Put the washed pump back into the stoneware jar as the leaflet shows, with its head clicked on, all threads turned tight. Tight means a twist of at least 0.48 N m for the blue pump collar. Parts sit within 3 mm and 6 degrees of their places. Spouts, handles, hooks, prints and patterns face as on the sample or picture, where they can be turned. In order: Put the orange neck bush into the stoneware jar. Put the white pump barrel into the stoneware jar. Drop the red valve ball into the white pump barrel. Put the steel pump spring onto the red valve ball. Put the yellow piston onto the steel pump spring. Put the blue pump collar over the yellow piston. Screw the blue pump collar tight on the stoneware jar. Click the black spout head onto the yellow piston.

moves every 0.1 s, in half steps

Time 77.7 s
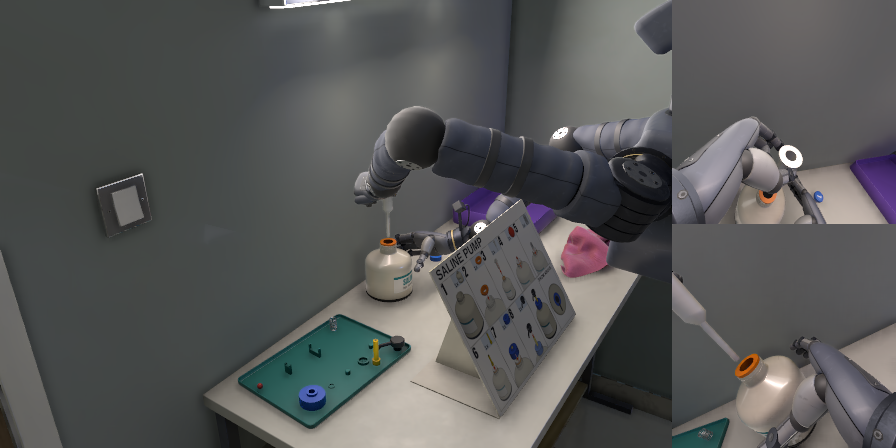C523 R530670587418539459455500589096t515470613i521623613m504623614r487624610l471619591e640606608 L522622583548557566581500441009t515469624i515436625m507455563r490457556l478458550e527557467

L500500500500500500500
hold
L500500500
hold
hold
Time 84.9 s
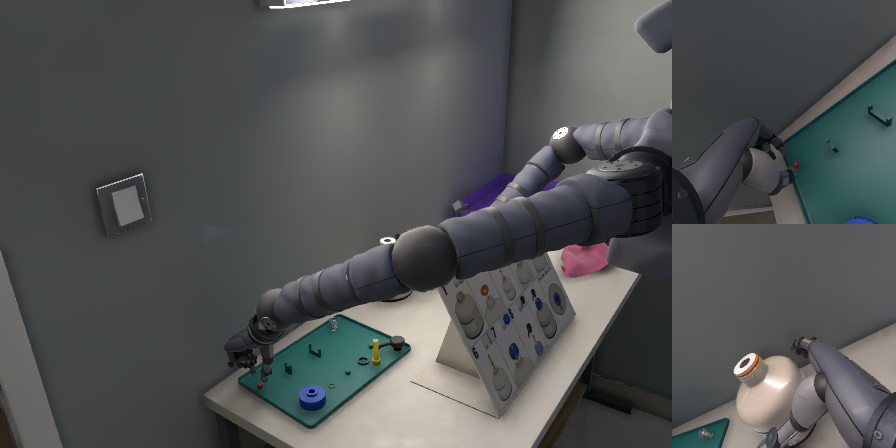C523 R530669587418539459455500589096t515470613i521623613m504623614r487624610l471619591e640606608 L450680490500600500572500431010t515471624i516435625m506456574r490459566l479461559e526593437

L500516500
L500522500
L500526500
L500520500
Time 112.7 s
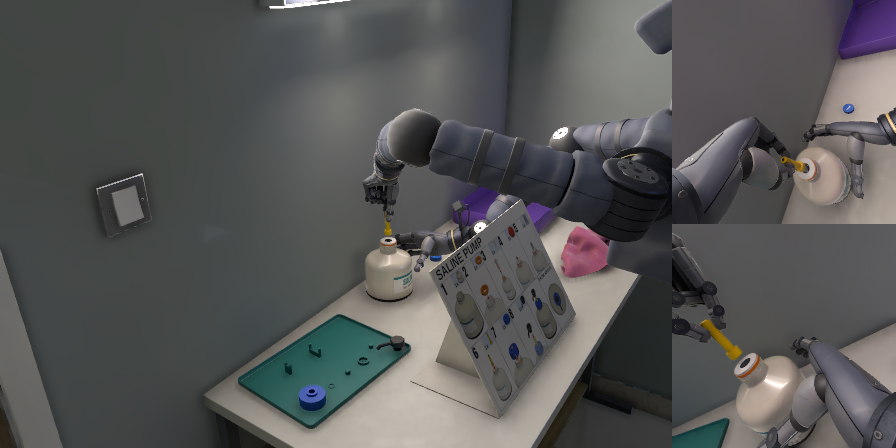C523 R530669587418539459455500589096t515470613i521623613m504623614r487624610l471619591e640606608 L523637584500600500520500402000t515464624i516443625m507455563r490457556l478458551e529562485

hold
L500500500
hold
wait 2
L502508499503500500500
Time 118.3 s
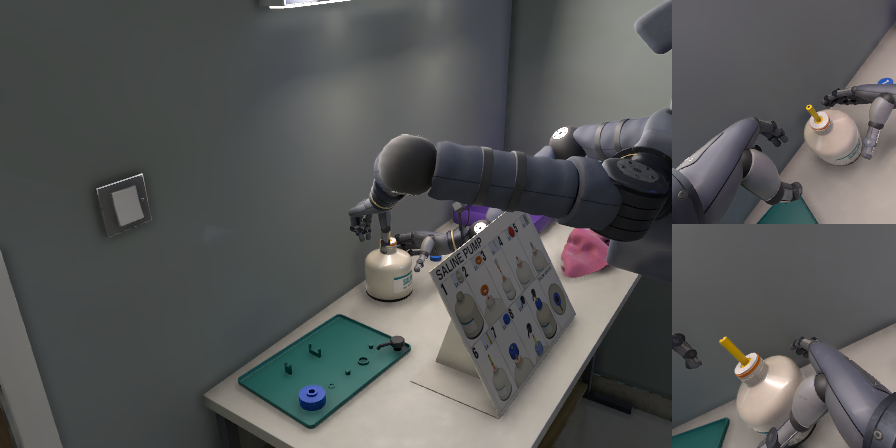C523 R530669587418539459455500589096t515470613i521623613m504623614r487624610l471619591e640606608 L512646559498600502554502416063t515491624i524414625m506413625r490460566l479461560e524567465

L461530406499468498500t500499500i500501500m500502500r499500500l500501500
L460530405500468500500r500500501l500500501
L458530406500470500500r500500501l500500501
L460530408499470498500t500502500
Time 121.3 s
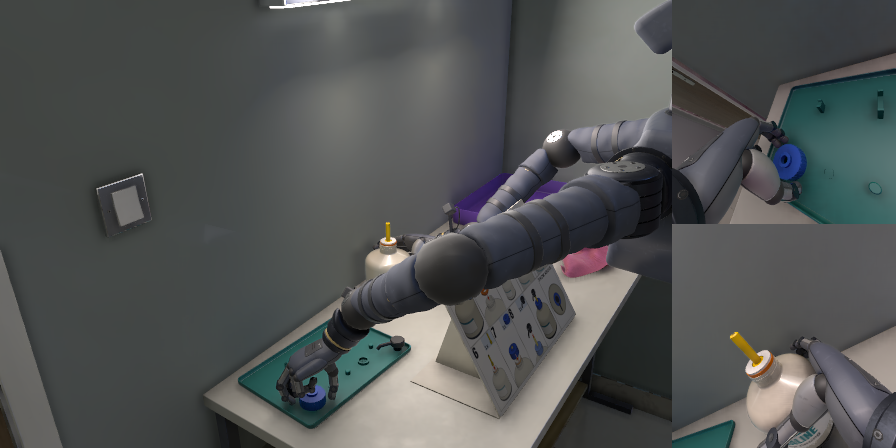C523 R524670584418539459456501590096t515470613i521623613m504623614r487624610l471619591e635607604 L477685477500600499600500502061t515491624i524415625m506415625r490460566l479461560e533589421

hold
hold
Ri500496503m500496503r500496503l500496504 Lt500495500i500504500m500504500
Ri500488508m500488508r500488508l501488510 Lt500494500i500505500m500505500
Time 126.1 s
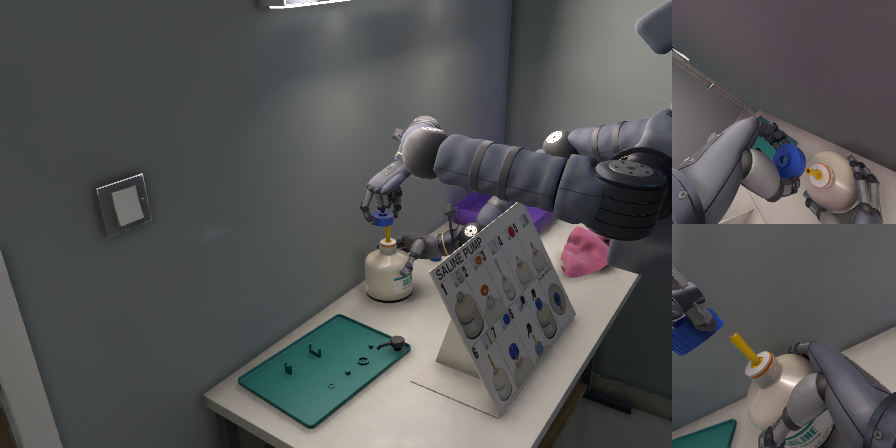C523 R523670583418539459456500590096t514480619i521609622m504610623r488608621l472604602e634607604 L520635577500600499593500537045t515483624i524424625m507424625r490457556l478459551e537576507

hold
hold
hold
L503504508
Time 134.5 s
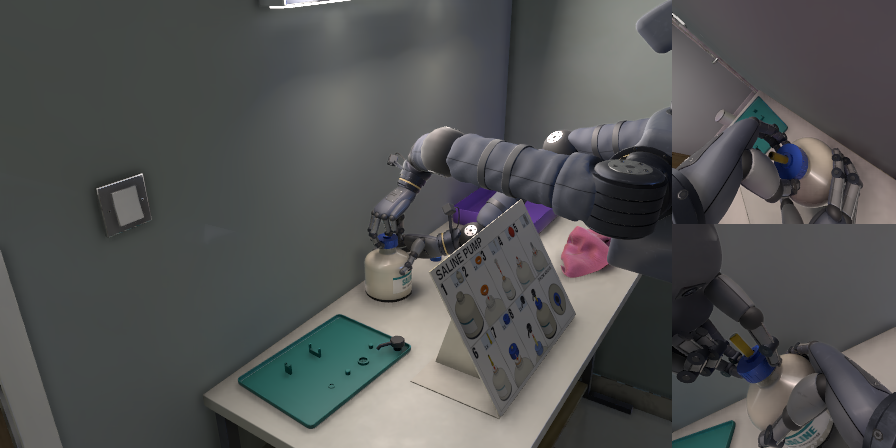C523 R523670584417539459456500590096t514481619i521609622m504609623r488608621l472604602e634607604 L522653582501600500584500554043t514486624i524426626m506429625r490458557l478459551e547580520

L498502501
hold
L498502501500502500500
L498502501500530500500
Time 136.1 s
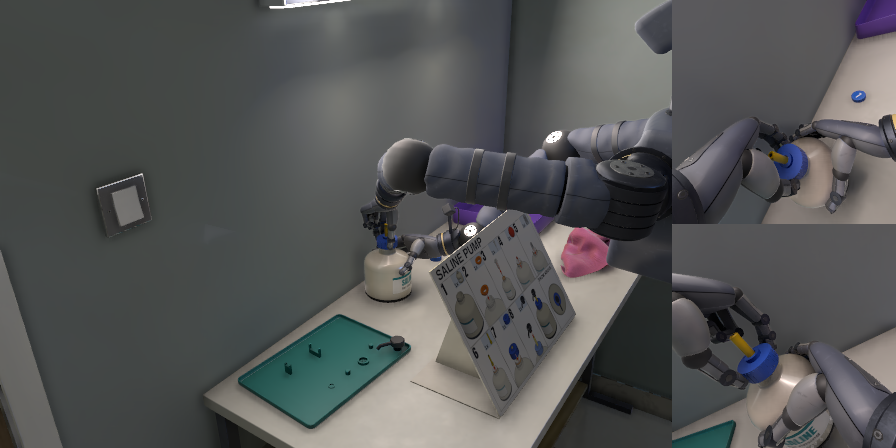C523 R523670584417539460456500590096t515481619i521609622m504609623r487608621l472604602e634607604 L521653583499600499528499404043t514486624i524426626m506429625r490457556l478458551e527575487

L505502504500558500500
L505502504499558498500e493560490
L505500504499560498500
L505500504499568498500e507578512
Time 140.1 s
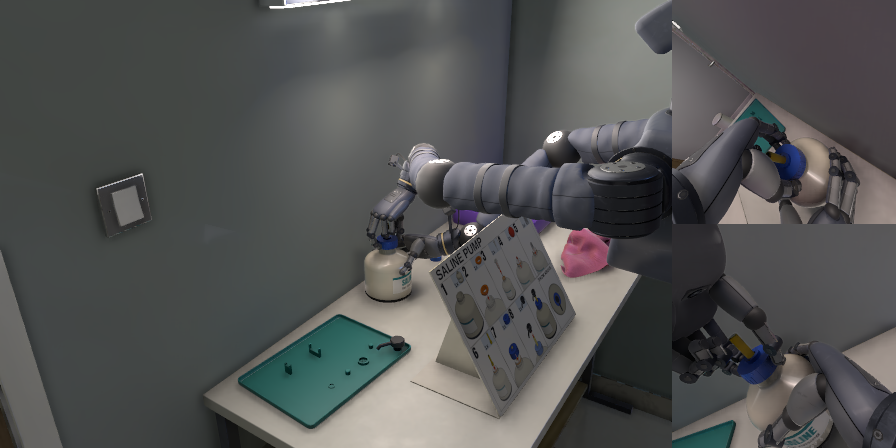C523 R523670584418539459456500590096t514481619i521609622m504609623r488608621l472604602e634608604 L522654582500600500586500551049t515488625i524424626m506425626r490460566l479461560e544594516

Lt500492499i500504499m500503499r500500499l500500499
Lt501484498i499507498m500506498r500500497l500500497
Lt501478496i499511498m500510497l501500497
Lm500510497r500500497
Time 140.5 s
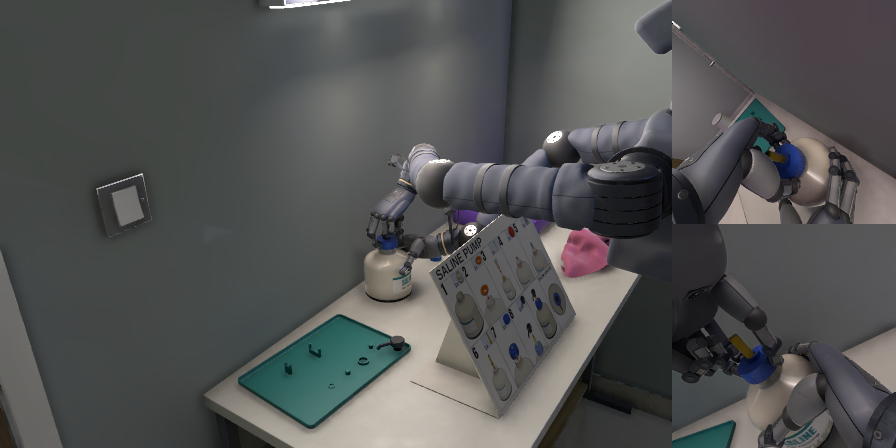C523 R523670584418539459456500590096t514481619i521609622m504609623r488608621l472604602e634608604 L522654583500600500586500551045t515484624i524425625m506425625r490460563l479461557e544594516

Lt501478496i499513498m500512497r500500497l501499497
Lt501479496
Lr500500497l500500498e499490498
L501500502r500499497l500500498e501474504
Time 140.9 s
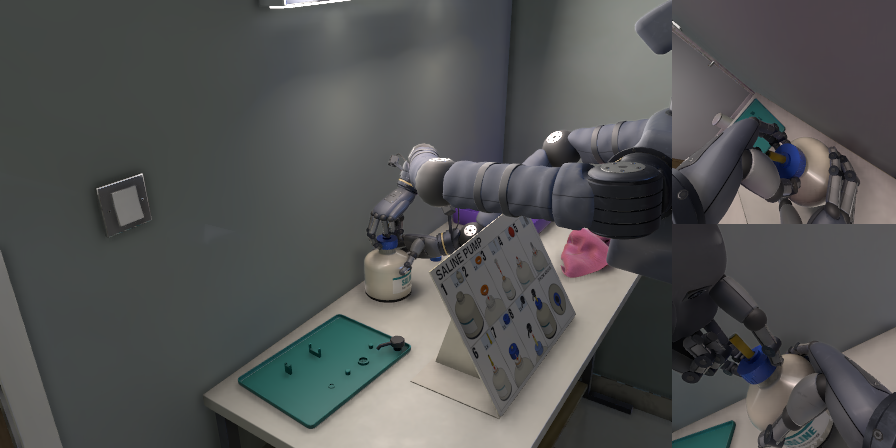C523 R523670584417539459456500590096t514481619i521609622m504609623r488608621l472604602e634608604 L522654583500600500586500551044t515484624i525425625m507426625r490460560l479460554e544593516

Le503462508
Lr500499497l500499498e504464509
Le506462508
Le508460507
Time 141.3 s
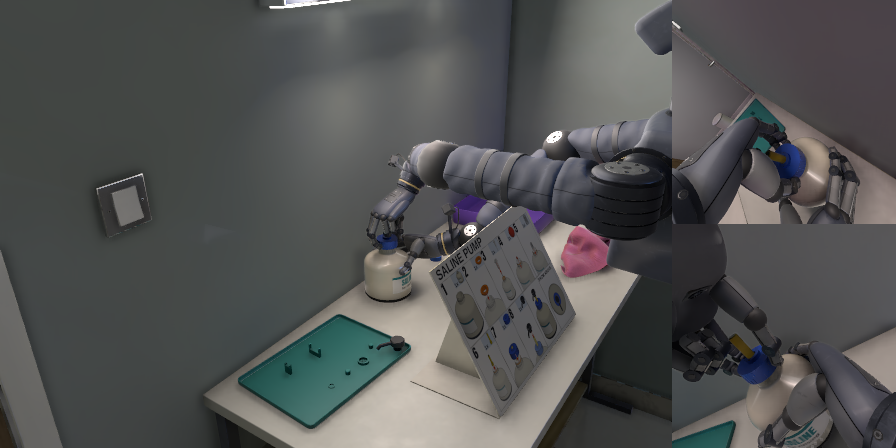C523 R523670584418539459456500590096t514481619i521609622m504609623r488608621l472604602e634608604 L522654583500600500586500551044t515484624i525425625m507426625r490459557l479459552e545585518

Lr500499499l500499499e513464510
hold
hold
Lr499499499
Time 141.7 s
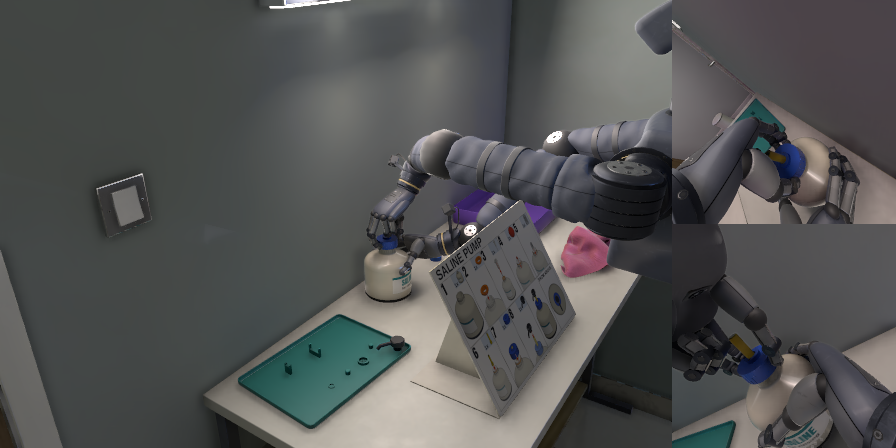C523 R523670584417539459456500590096t514481619i521609622m504609623r488608621l472604602e634608604 L522654583500600500586500551044t515484624i525425626m507426625r490458556l478459551e547581519

hold
hold
L501500502500542500500
L501500502500582500500
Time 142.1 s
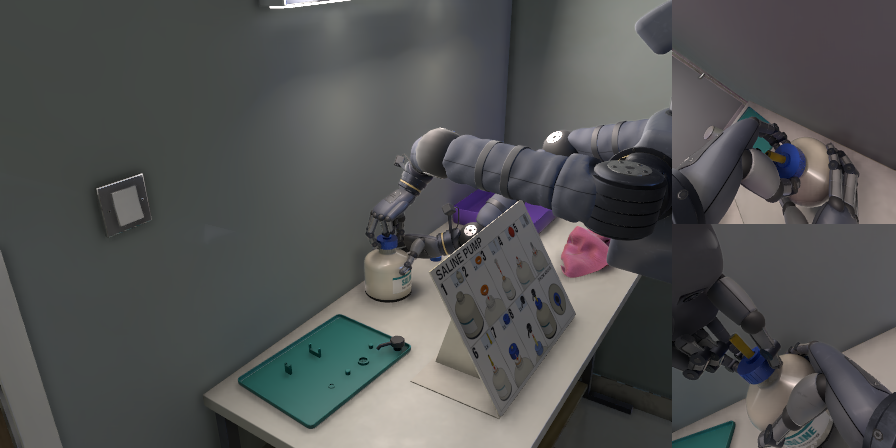C523 R523670584417539459456500590096t514481619i521609622m504609623r488608621l472604602e634608604 L522654583500600500595500532044t515484624i525425626m506426625r490457556l478458551e545579517

L500500500502596499500
L502500499502598499500
L503500500500598500500
L503500500500598500500e460486425
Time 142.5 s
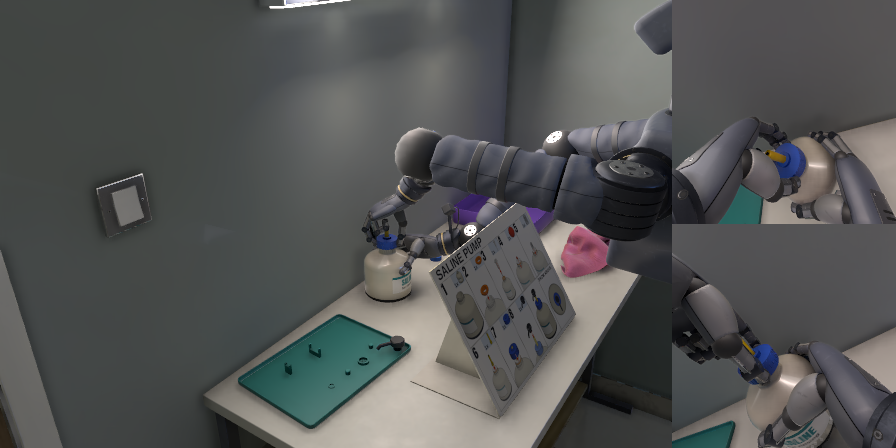C523 R523670584417539460456500590096t514481619i521609622m504609623r488608621l472604602e634608604 L522654583500600499592500461044t516484624i525425626m506425625r490457556l478458551e534575501

L504500499500600500500
L504500499500596500500
L504500499502584499500i497514497e481500452
L506500498500572497500
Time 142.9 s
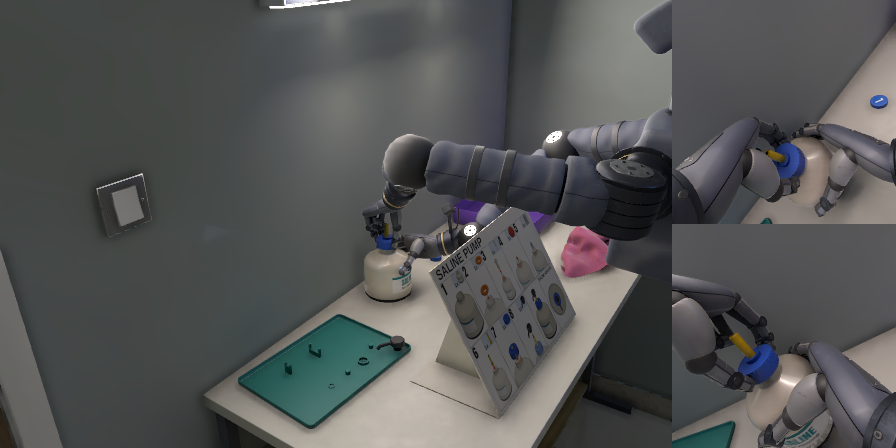C523 R523670584417539460456500590096t514481619i521609622m504609623r488608621l472604602e634607604 L522654583500600499547500412044t515483624i524424626m506425626r490457556l478458551e528574489

L505500496499564498500
L503500498500560500500
L503500498502558499500
L503498498500558500500e490566480
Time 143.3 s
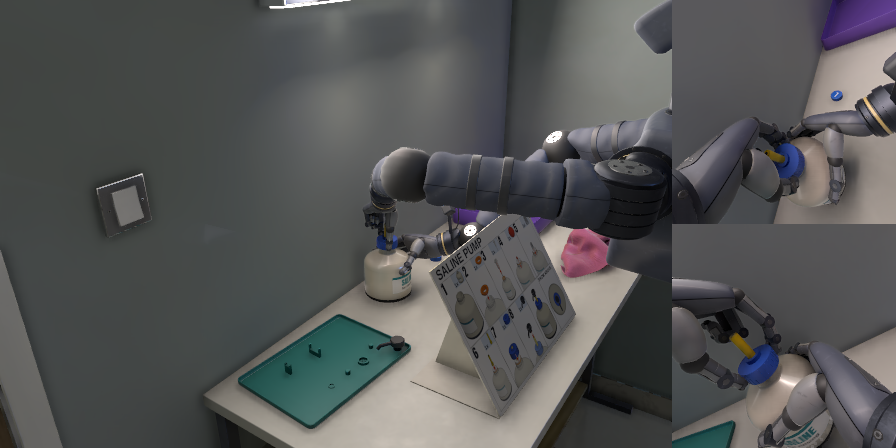C523 R523670584417539459456500590096t515481619i521609622m504609623r488608621l472604602e634607604 L522654583499600500504500400044t514483624i523424626m506424626r490457556l478458551e526578484

L503498498499562498500t504480496i499514497m500513496e496588485
L500498497499568498500e506592505
L502498496499574498500t503484497i499511498m500511497e516574531
L502500496499584498500t500494499i499504499m500504499
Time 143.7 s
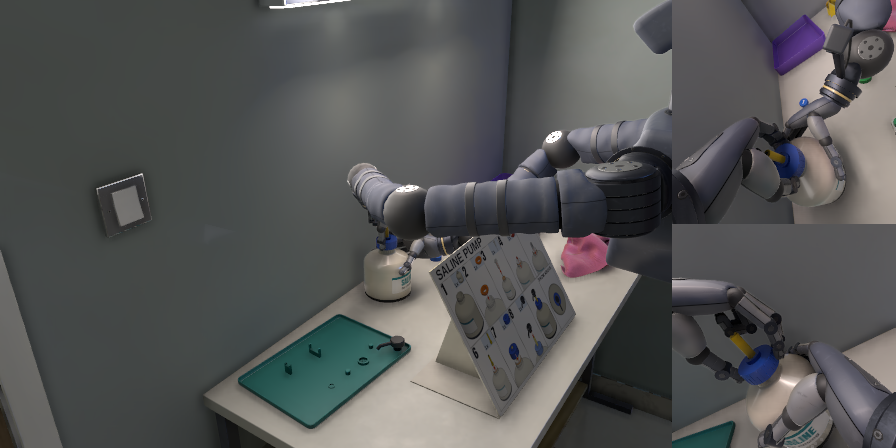C523 R523670584417539460456500590096t515481619i521609622m504609623r488608621l472604602e634607604 L522654583499600500453499411044t515484624i524424626m506425625r490457556l478458551e527596486

L504500495499590498500t499500500i500499500m500499500
L504498495499562498500t499502500i500498500m500498500
L504498495499524498500t499503500i500497500m501497500
Lt500504500i500496500m501496500
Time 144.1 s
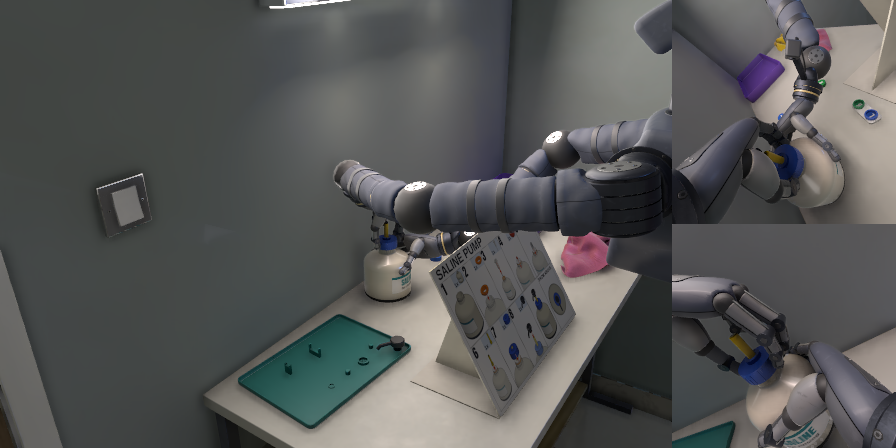C523 R523670584417539460456500590096t515481620i521609622m504609623r488608621l472604602e634608604 L523654583500600500425500434050t514487624i523421625m506421626r490457556l478458551e532599498

L500500497500496500500t501505500i500494500m501493500r500502503l500501503
L498500501500466500500t501503500r500502506
L498500501498434501500m500497500r500502506l501502506
L499500498500420500500r500500502e469480426
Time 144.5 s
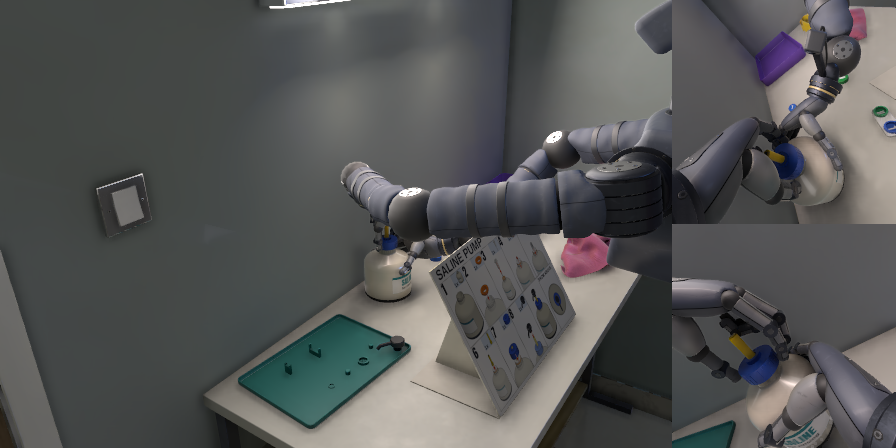C523 R523670584417539459456500590096t515481620i521609622m504609623r488608621l472604602e634608604 L522654583499600499450499413059t514490624i523416625m506416626r490460562l478460556e529599490

L500500500502420499500m500501500r500500502l500500503
L501500502502424499500r500500502l500500502
L501498502500430500500
L501498502499432498500r500500502e496476491
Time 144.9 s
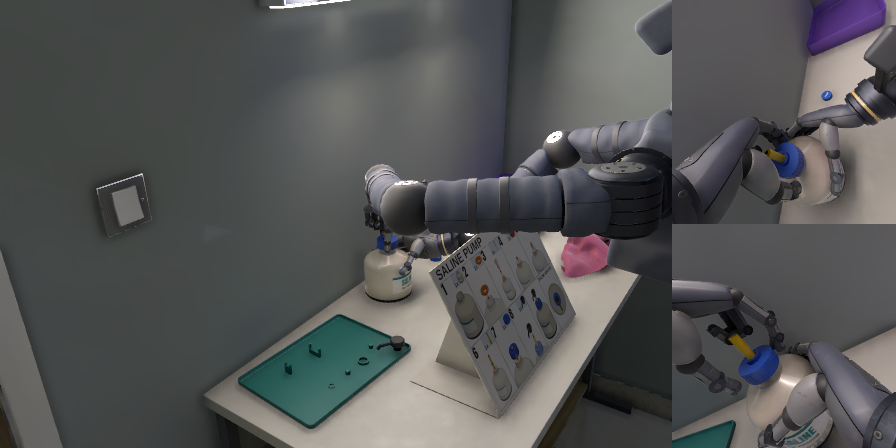C523 R523670584418539459456500590096t515481620i521609622m504609623r488608621l472604602e634608604 L522654582499600499503499400059t514490624i523416625m506416626r490460564l478461559e525591481

L501500502500432497500r500500502l501500501
L500502500500430500500
L498500501500424500500
L500500503500418500500r500500501
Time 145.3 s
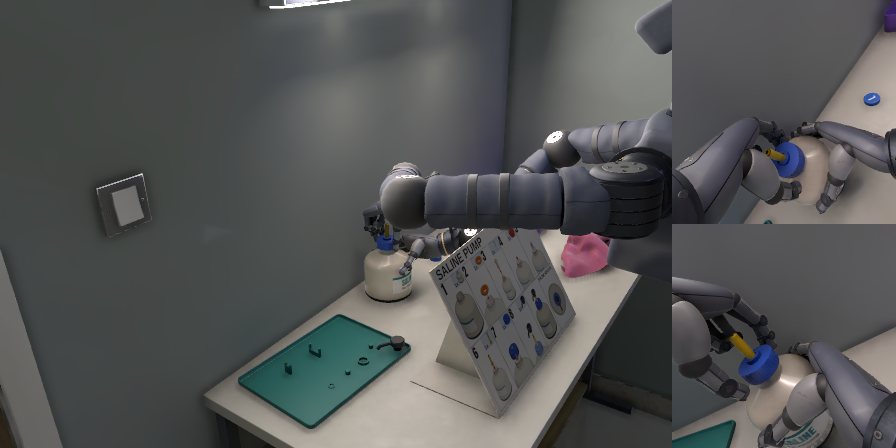C523 R523670584418539459456500590096t515481620i521609622m504609623r488608621l472604602e634608604 L522654582500600499555499417059t514490624i523416625m506416626r490460565l479461559e525589483

L500500503500414500500
L498500501500412500500e520500555
L498500501500412500500
L498500501498412501500
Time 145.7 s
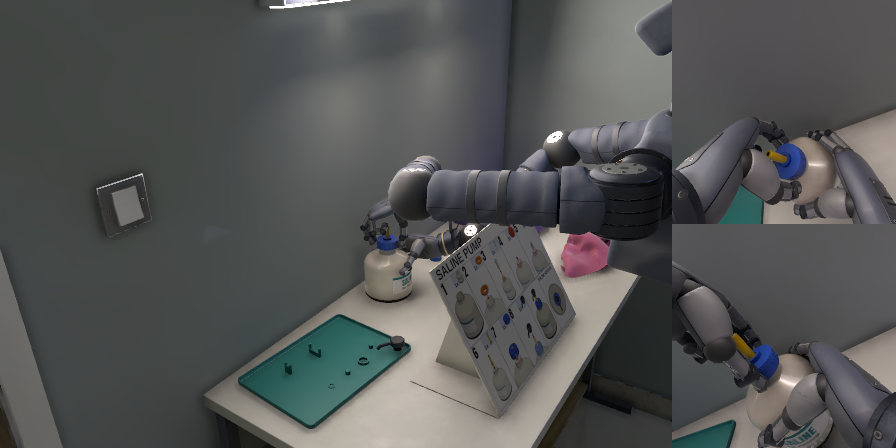C523 R523670584418539459456500590096t515481620i521609622m504609623r488608621l472604602e634608604 L522654583500600501594500467059t514490624i523416625m506416626r490460566l479461559e529590494

L500502500497412500500
L500502500499414498500t501498500i500501500m500501500e543510573
L501502502499414498500t501494500i500505500m500505500
L500502500499414498500m500505500
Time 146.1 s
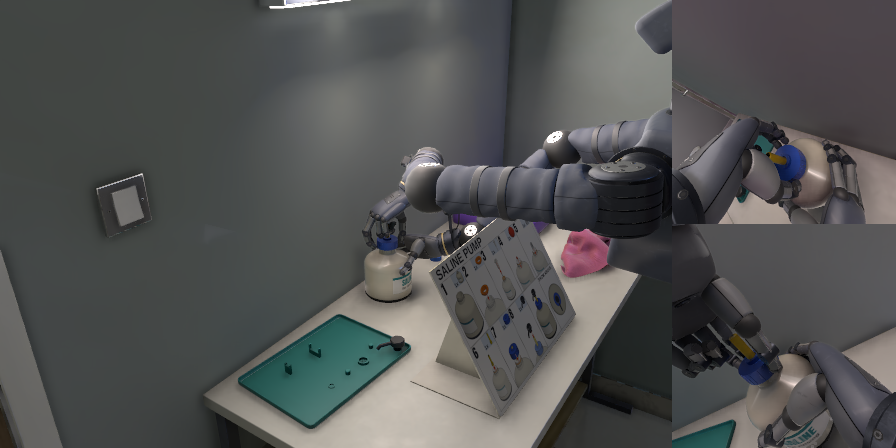C523 R523670584418539459456500590096t515481620i521609622m504609623r488608621l472604602e634608604 L522654583501600501595499532054t515487624i523419626m506419626r490460566l479461559e538593509

L502502499497436500500t500495500i500505500m500506500
L500502500498470501500t500501500i500505500m500506500
Li500505500m500506500
Li500505500m500506500
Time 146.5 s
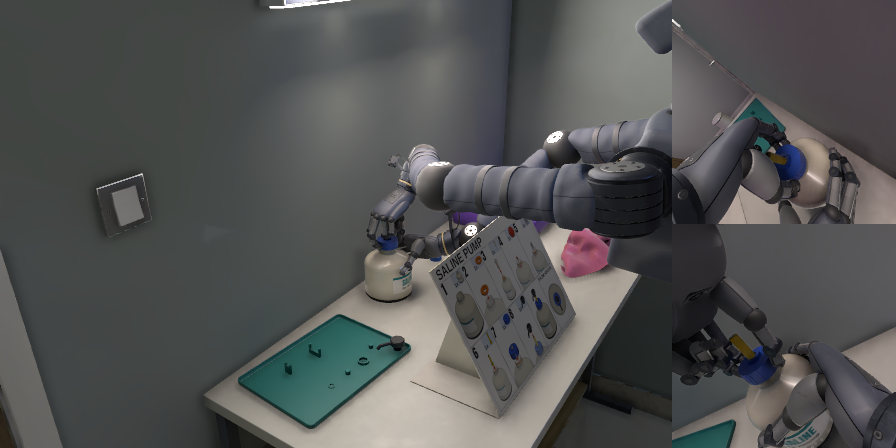C523 R523670584418539459456500590096t514481620i521609622m504609623r488608621l472604602e634608604 L522654582500600500586500551048t514488624i523425626m506426626r490460566l479461559e544595516

Li500505500m500501500
Lt502497500i500501500m500501499
L502500503t502488499i500504499m500505498r500500498l500500499
Lt502480498i499508498m500509497r500500497l500500497
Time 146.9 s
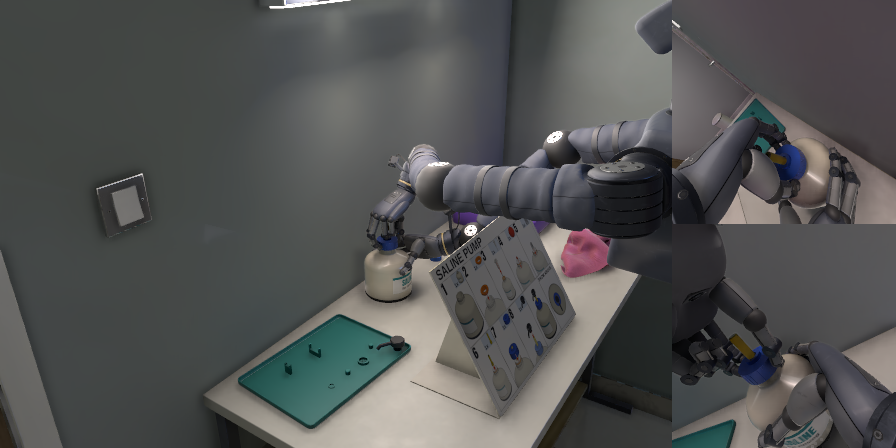C523 R523670584418539459456500590096t515481620i521609622m504609623r488608621l472604602e634608604 L522654582500600500586500551046t514486624i524426626m506426625r490460565l479461559e544595515

Lt502477497i499511498m500512497
Li499511498r500500497
Lt503478496i499513497m499513496r500500497l501499498
Ll501499498e500484503
Lr500500497l501499498e500468503
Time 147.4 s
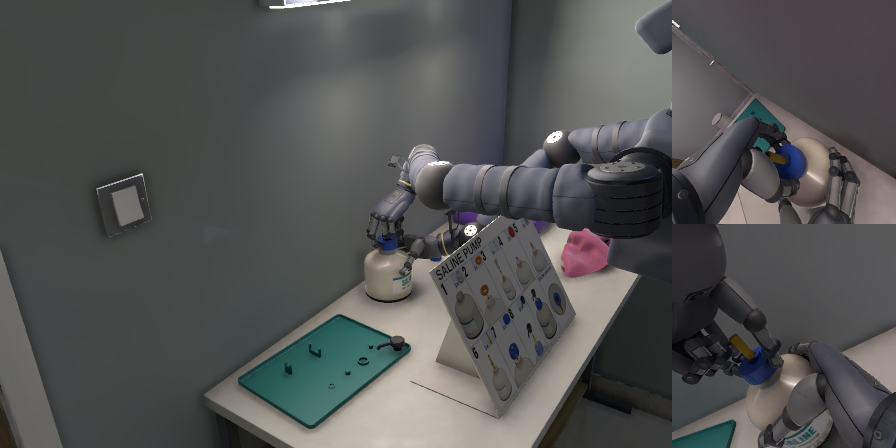C523 R523670584418539459456500590096t515481620i521609622m504609623r488608621l472604602e634608604 L522654582500600500586500551044t514485624i524426625m506427625r490460561l479460555e544594516

Ll500500498e502462506
Lr500499497l500500498e506460511
Le507458510
Re500500500 Lr500499498l500499498e511460512
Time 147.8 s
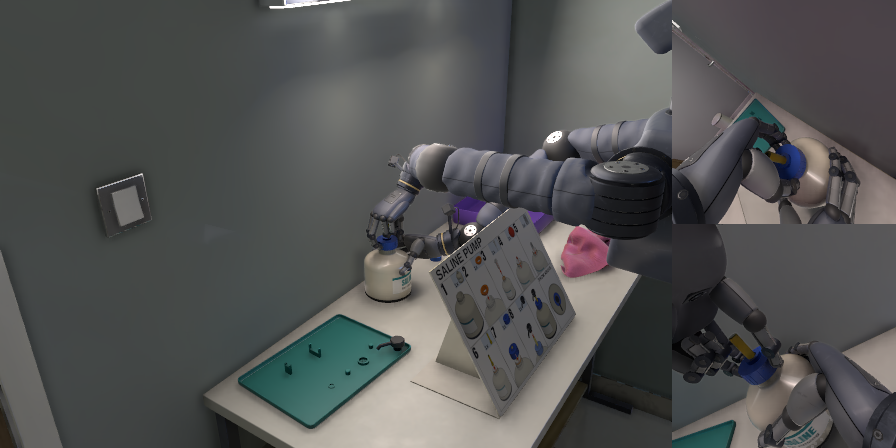C523 R523670584418539459456500590096t515481620i521609622m504609623r488608621l472604602e634608604 L522654582500600500586500551044t514485624i524426625m506427625r490459558l479460553e545585517

Le514462515
Le512470509
Lr500499499l500499499
hold
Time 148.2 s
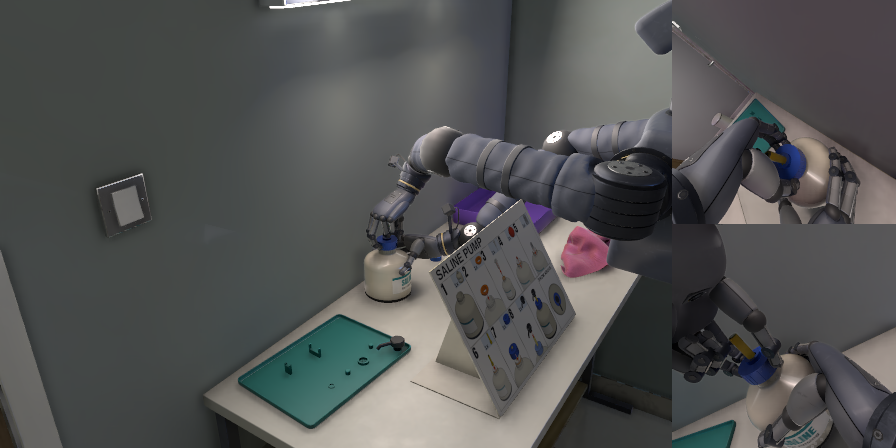C523 R523670584418539459456500590096t515481620i521609622m504609623r488608621l472604602e634608604 L522654582500600500586500551044t514485624i524426625m506427625r490459557l478458551e547579519

hold
L500502503499542498500r500499499e473494471
L498500504500582500500
L498500501500596500500e441488426
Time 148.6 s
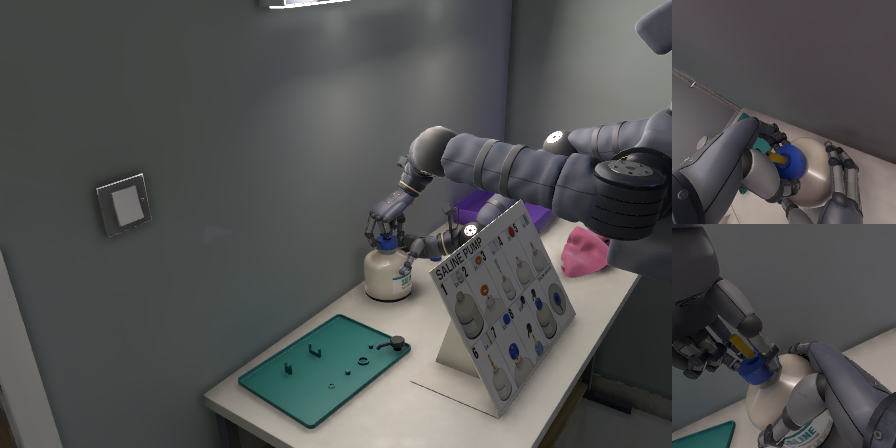C523 R523670584417539459456500590096t515481620i521609622m504609623r488608621l472604602e634608604 L522654583501600500597499523044t515486624i524426625m506427625r490458556l478458551e541577513

L498500501500598500500
L500500503500598500500
L501500504500598500500t500477496m500511497
L501500504502596499500e467496430
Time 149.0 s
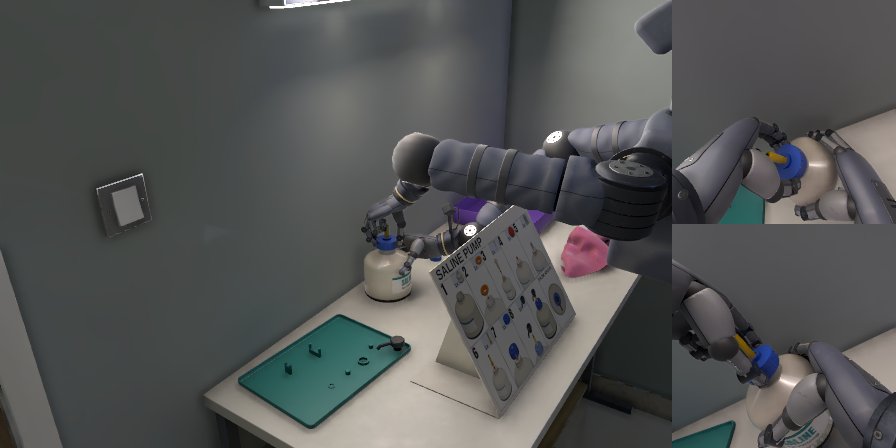C523 R523670584417539459456500590096t515481620i521609622m504609623r488608621l472604602e634608604 L521654583500600499587499451044t515486624i524426625m506428625r490457556l478458551e531576497

L502500503502594499500
L502500503503584500500
L502500503500574500500
L502500503500568500500e493508478
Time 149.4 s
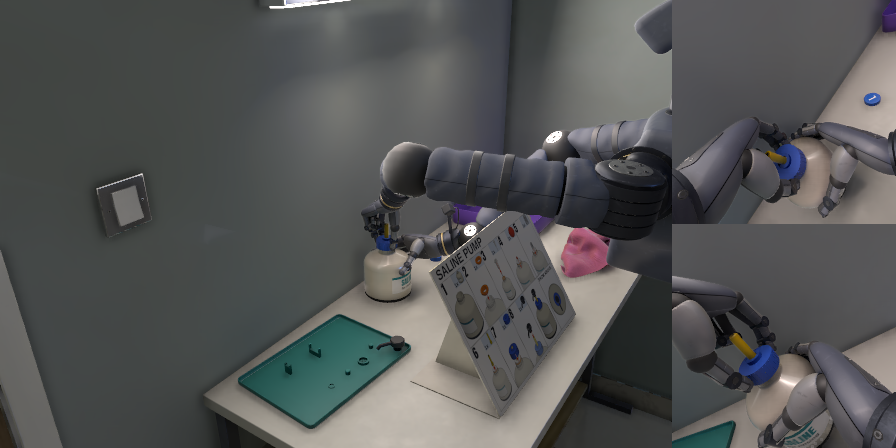C523 R523670584417539460456500590096t515481620i521609622m504609623r488608621l472604602e634608604 L521654583500600499541499409044t514486624i524426625m506427626r490457556l478458551e527577487

L502500503502562499500
L502500503502560499500
Re500500500 L502500503501560502500e496568488
L502498503501566502500e502588496
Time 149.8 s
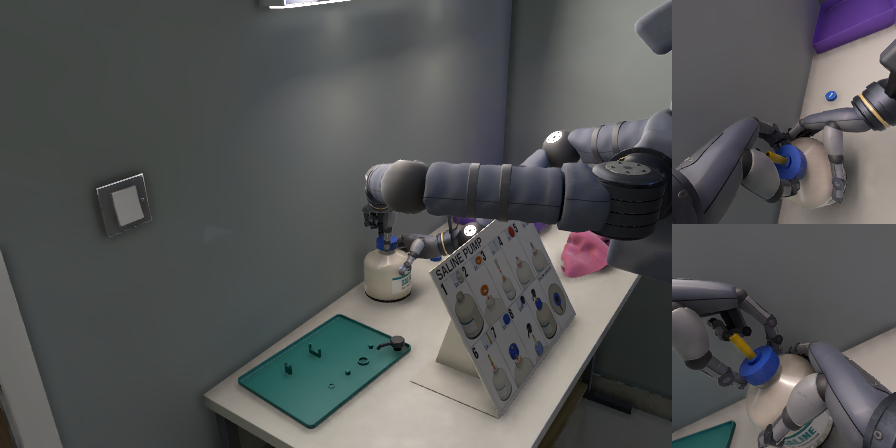C523 R523670584417539460456500590096t515481620i521609622m504609623r488608621l472604602e634608604 L522655584500600499496499400044t514486624i524427625m506428626r490457556l478458551e526585484

L501498502500572500500e513588518
L501500502500578500500t500485498i499507499m500507498
L501500502500586500500t500496500i500502500m500502500
L501500502501582502500t499501500i500499500m500499500
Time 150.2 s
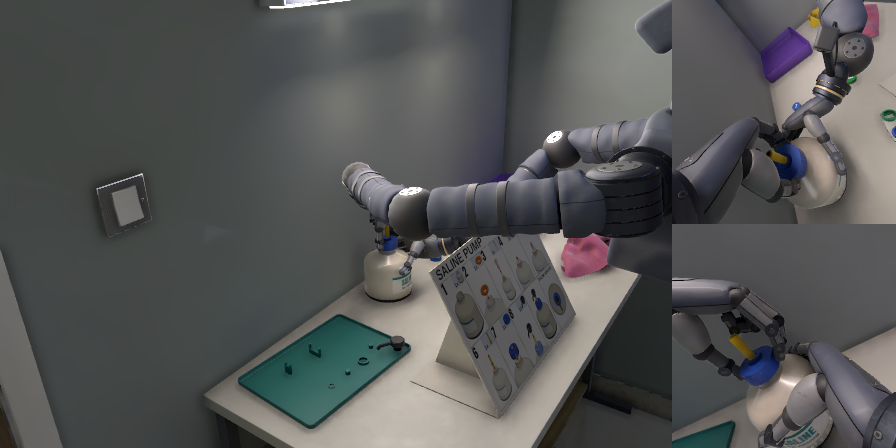C523 R523670584417539460456500590096t515481620i521609622m504609623r488608621l472604602e634607604 L522655584500600499442499419045t515486624i524426625m506427626r490457556l478458551e530599493

L501500502503550500500t499502500i500498500m500498500
Lt499503500i500497500m500496500
Lt499504500i500494500m500493500r500500501l500500501
L497500500498490501500t499505500i500493500m500491500r500500503l501502503
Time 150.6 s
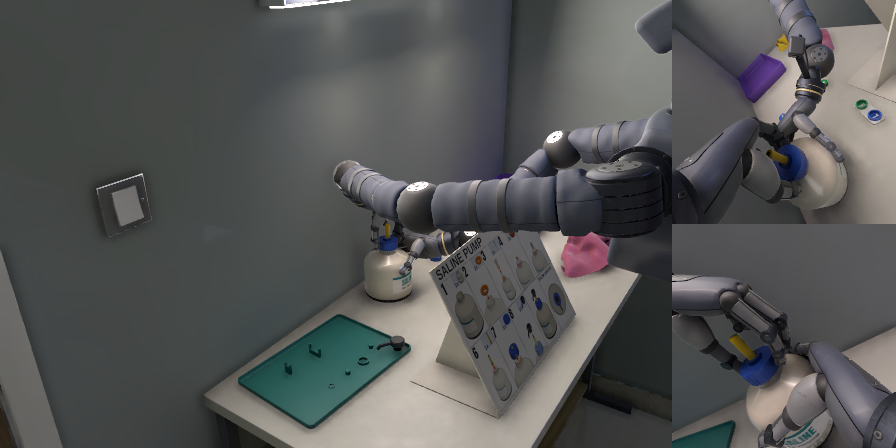C523 R523670584417539460456500590096t515481620i521609622m504609623r488608621l472604602e634607604 L523655584500600501425501434053t515490625i524422625m506423626r490457556l478458551e534599500

L498500501498456501500t500501500r500503505l501503504
L496500501498428501500t500498500i500497500r500502506l500501503
L496500498500420500500r500501503l500501502
L497500500500420500500r500500502l500500502e476472443
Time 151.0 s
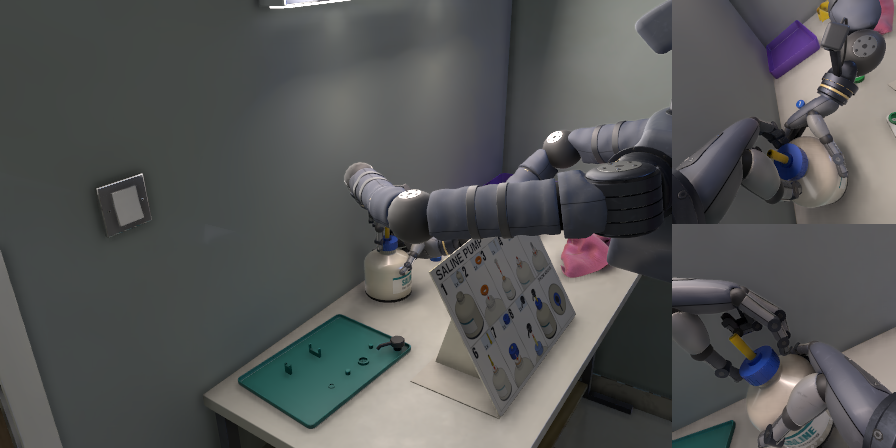C523 R523670584418539459456500590096t514481620i521609622m504609623r488608621l472604602e634607604 L522655584499600499461499408059t514491625i524417625m506416626r490460562l478460555e528599487

L501500502500424500500r500500502
L501498502502430499500r500501503l500500502
L500500500502430499500r500500502
L497500500500428500500r500500502l500500502e499488498
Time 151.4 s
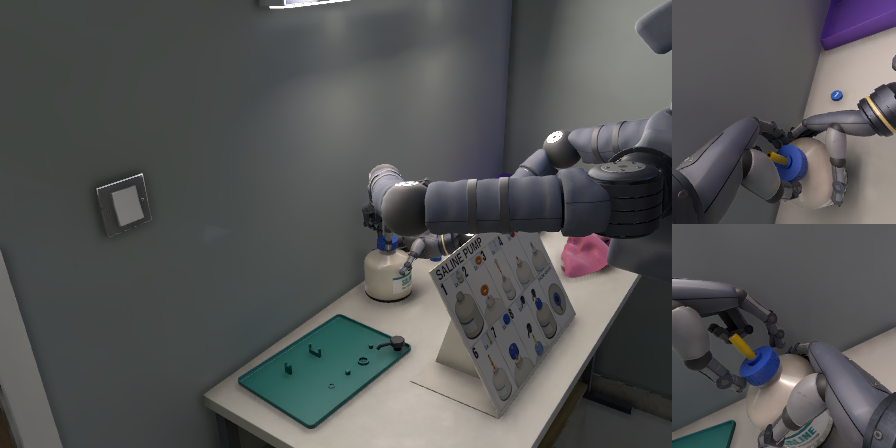C523 R523670584418539459456500590096t514481620i521609622m504609623r488608621l472604602e634608604 L522655584500600499515499401059t514490625i524417625m506416626r490460564l478460557e525592482

L498500501500426500500
L500502500500420500500
L500500500500416500500l501501501
L500500500500414500500e518502549
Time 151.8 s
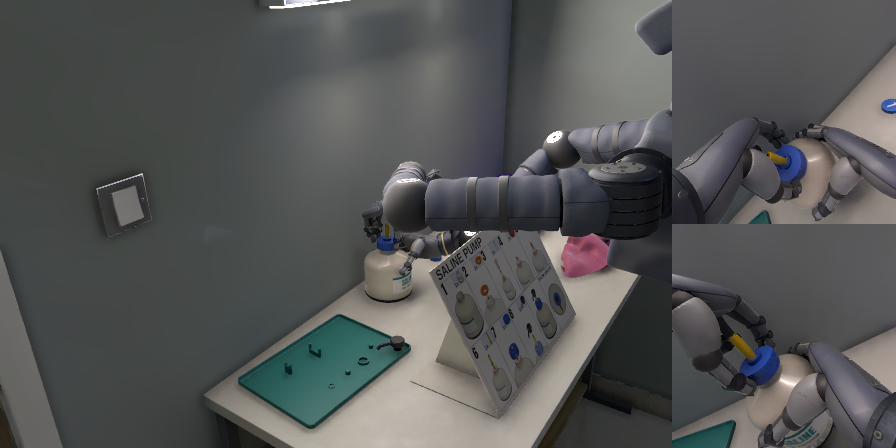C523 R523670584418539459456500590096t514481620i521609622m504609623r488608621l472604602e634608604 L522655583500600500568500426059t514490625i524417625m506416626r490460566l478461559e527592486

L498500501500412500500
L498500501500412500500
L502502499499412498500t501500500e536506573
L502502499497412500500
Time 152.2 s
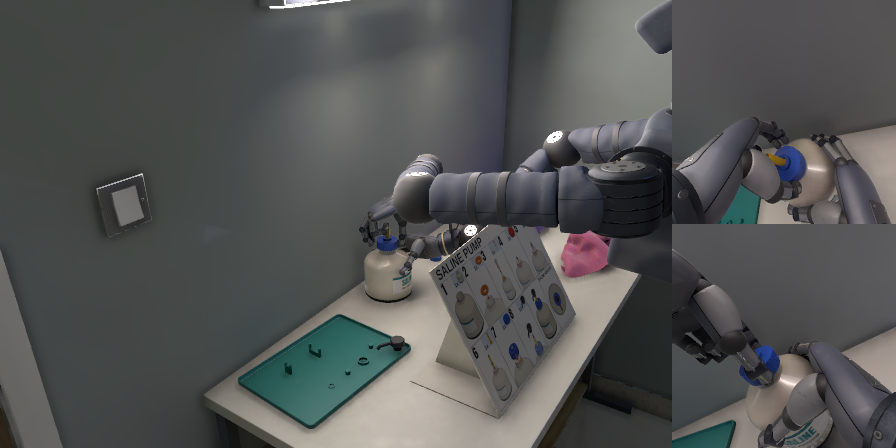C523 R523670584418539459456500590096t514481620i521609622m504609623r488608621l472604602e634608604 L522655583501600501599500483059t514490625i524417625m506416626r490460566l479461559e533593500

L502500499497412500500t501495500i500505500m500505500
L502502499499412498500
L502502499499422498500i500505500m500506500
L503502500498454501500t500501500i500505500m500506500
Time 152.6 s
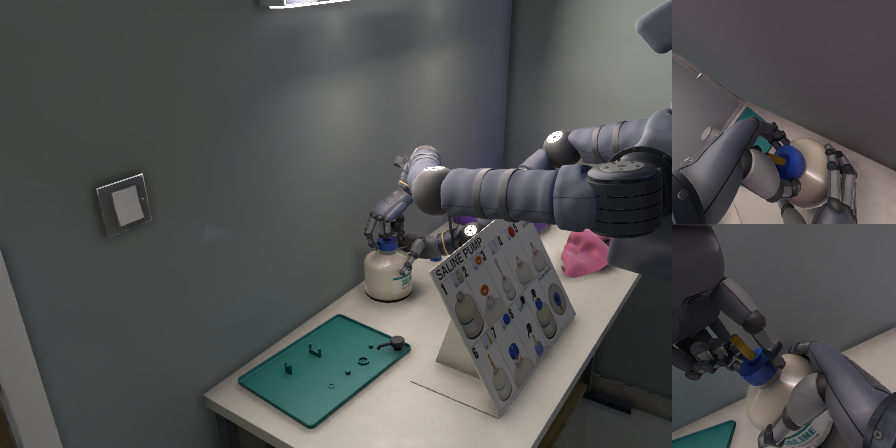C523 R523670584418539459456500590096t514481620i521609622m504609623r488608621l472604602e634608604 L522654583501600500589499545051t514487625i524422625m506421626r490460566l479461559e543597514

Li500505500m500506500
L500500500500498500500i500505500m500501500
Lt500495500i499502500m500503499
Lt501486499i499505499m500507498r500499498l500499498
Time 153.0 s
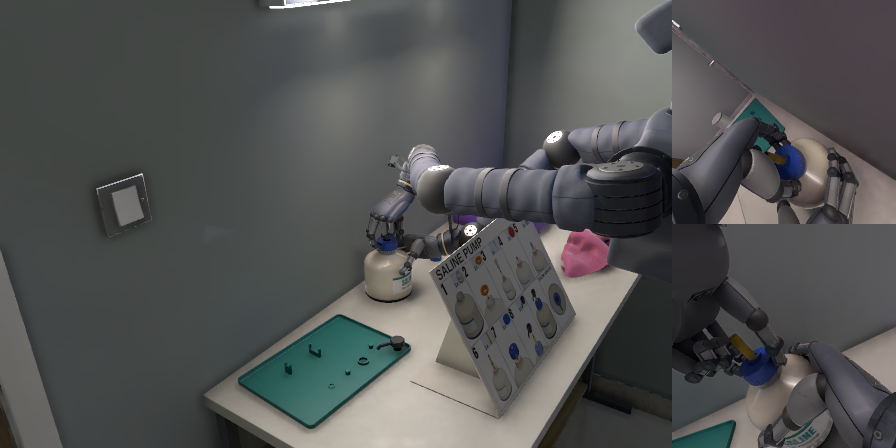C523 R523670584418539459456500590096t514481620i521609622m504609623r488608621l472604602e634607604 L522654583500600500586500551048t515488625i524425626m506424626r490460566l479461559e545597516

Lt501479497i499509498m500511497r500500497l501500497
Lt502479496i499511498m500511496l501500497
Lt501478496i499513498m500514496r500500497l501500497
Lr500500497
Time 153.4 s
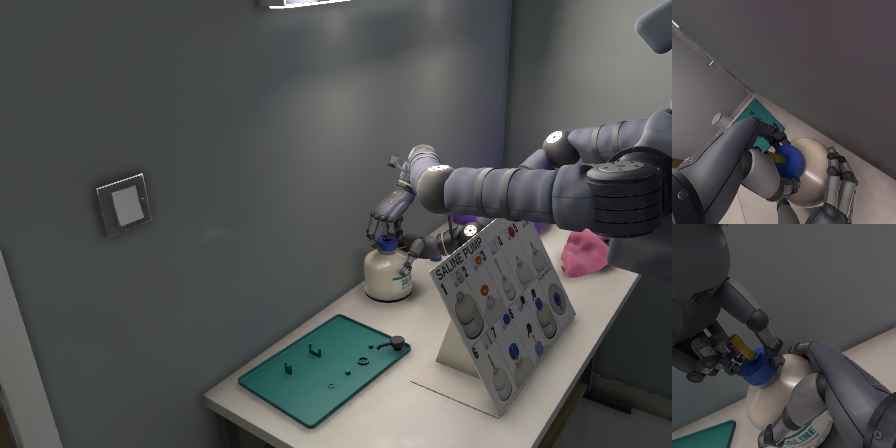C523 R523670584418539459456500590096t514481620i521609622m504609623r488608621l472604602e634607604 L522655583500600500586500551044t515484625i524425625m506425625r491460562l479461556e545597516

Ll500500498
Lr499500497l500500498e498488501
Le498474504
Le499464506
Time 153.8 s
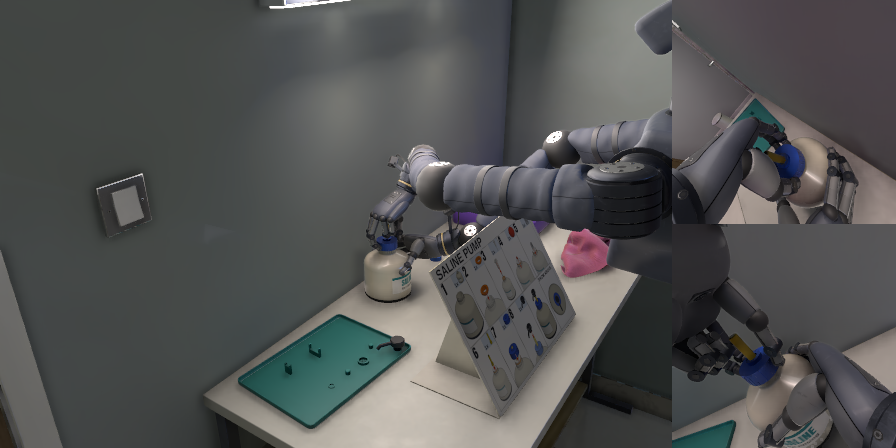C523 R523670584418539459456500590096t515481620i521609622m504609623r488608621l472604602e634608604 L522655583500600500586500551044t515484625i524426626m506425625r490460559l479461553e545594516

Lr500499498l500499498e503460510
Le506456511
Le507460512
Re501500502 Le510462510
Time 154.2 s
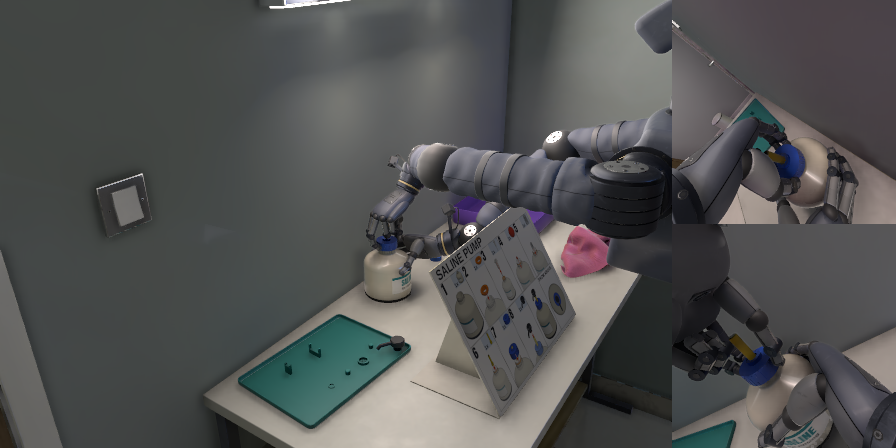C523 R523670584418539459456500590096t515481620i521609622m504609623r488608621l472604602e634608604 L522655583500600500586500551044t515484625i524426626m506425625r490459557l479460552e545585518

Lr500499499l500499499e514460515
Le513466510
hold
Lr499498499l500499500
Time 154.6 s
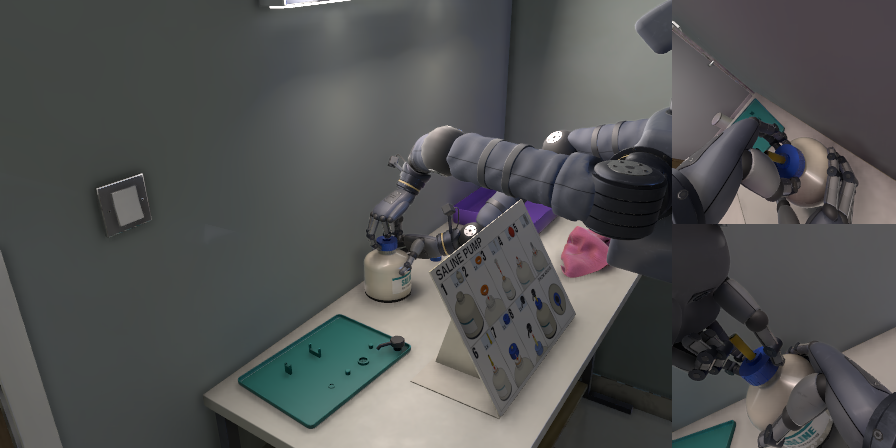C523 R523670584418539459456500590096t515481620i521609622m504609623r488608621l472604602e634608604 L522654583500600500586500551044t515484625i524426626m506425626r490458556l478459551e548579520

L501502502
hold
hold
L501502502499546498500e469488466
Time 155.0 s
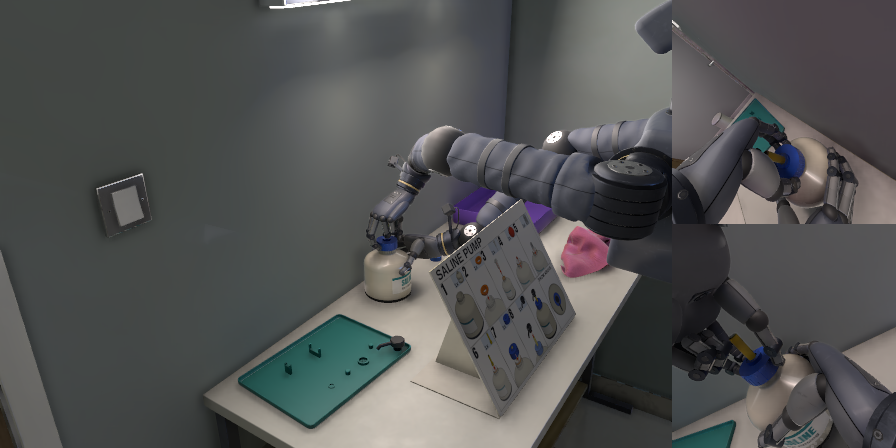C523 R523670584418539459456500590096t515481620i521609622m504609623r488608621l472604602e634608604 L522655583500600500586500551044t515484625i524426626m506425625r489457556l478458551e548579520

L502502503499592498500e439484430
L504502502500608500500
L504500502502602499500
L504500502500564500500
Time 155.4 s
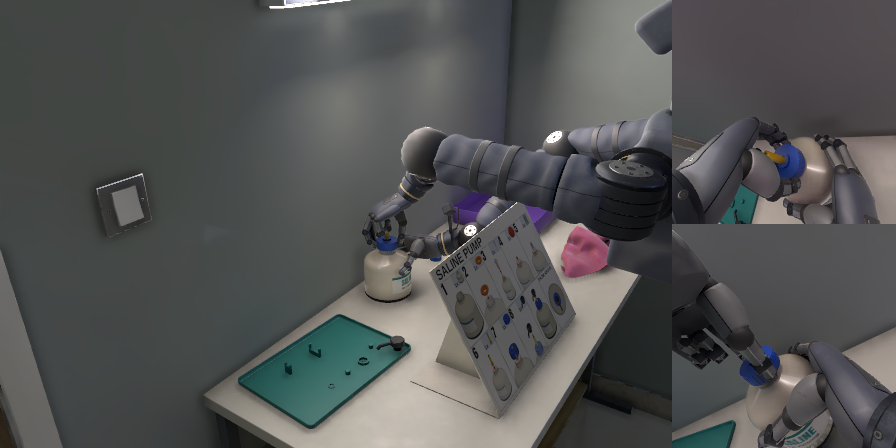C523 R523670584418539460456500590096t515481620i521609622m504609623r488608621l472604602e634608604 L522655583501600499598499482044t515484625i524426626m506425626r489457556l478458551e536575505

L506500501
L506500501500504500500
hold
Lt500484497i499510498m500510497
